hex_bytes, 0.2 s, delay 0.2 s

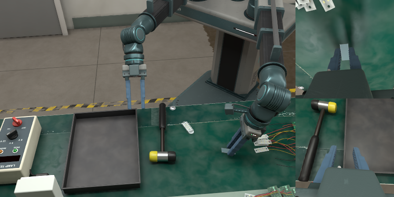R -68 713 742, 2 72 -69, -100 -1 -3, 34. L 230 768 591, -31 95 5, -12 1 -99, 16. Camera 789, -3 68 74, 100 4 0

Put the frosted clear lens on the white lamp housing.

80080080080080080093172978B8238A076D97BDA1
